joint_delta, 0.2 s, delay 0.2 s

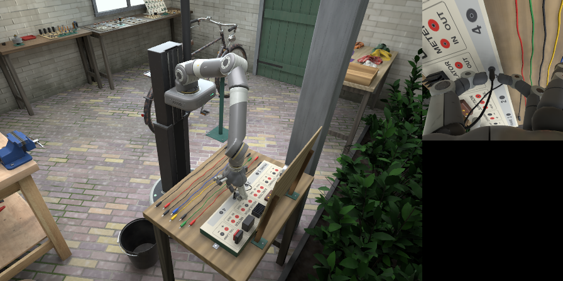R joints 13 64 -34 81 29 60 126, 582 -352 63, 0 5 -100, -91 42 2, 18, tips 0 -22 158, 30 124 157, 0 20 160, -30 125 157. Torso joints 889. Base. Camera 973 -1177 1039, -43 68 -59, 84 54 1

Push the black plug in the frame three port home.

R475503484507495483523501t500500500i500500500m500500500r500499500 B500500500
